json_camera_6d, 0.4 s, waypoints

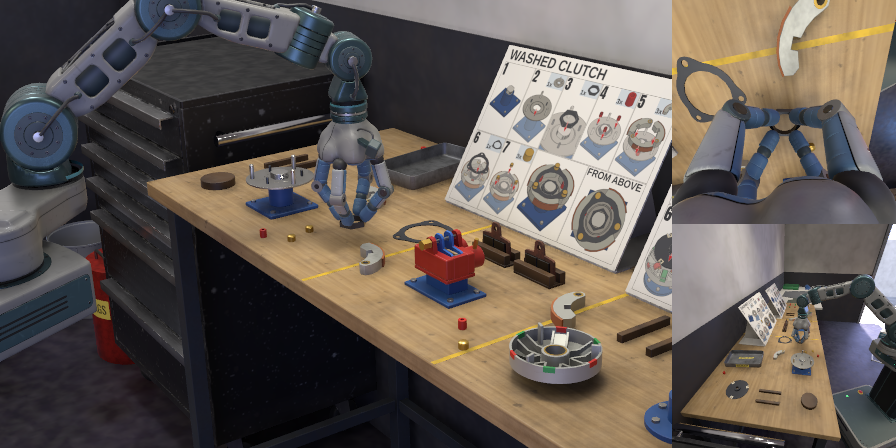R 28 -20 1772, 5 93 35, -92 -10 39, 25, tips 0 -21 154, 23 0 156, 0 23 156, -23 0 156. Base. Camera 654, -5 -94 -35
{"arm": {"position": [0.028, -0.020, 1.772], "rotation": [-0.396, 0.341, -0.853, -0.917, -0.099, 0.386], "gripper": 0.025, "thumb": [0.000, -0.021, 0.154], "index": [0.023, 0.000, 0.156], "middle": [0.000, 0.023, 0.156], "ring": [-0.023, 0.000, 0.156]}, "base": [0.000, 0.000, 0.000]}

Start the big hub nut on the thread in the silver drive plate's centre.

{"arm": {"position": [0.009, -0.091, 1.768], "rotation": [-0.326, 0.348, -0.879, -0.944, -0.072, 0.322], "gripper": 0.010, "thumb": [0.000, -0.003, 0.144], "index": [-0.007, 0.000, 0.136], "middle": [0.000, -0.008, 0.136], "ring": [0.007, 0.000, 0.136]}, "base": [0.000, 0.000, 0.000]}
